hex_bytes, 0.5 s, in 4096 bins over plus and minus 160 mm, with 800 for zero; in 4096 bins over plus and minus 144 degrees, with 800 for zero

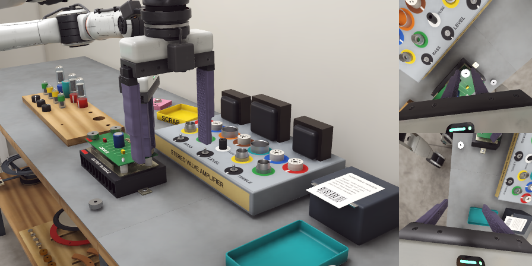R -49 271 649, 0 100 0, 83 0 56, 108. L -122 381 902, 0 100 0, -9 0 -100, 34. Camera 1288, -1 36 93, 100 3 0

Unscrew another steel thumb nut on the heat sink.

80080080080080080028E7FA7FE8037FF8059CEFE4
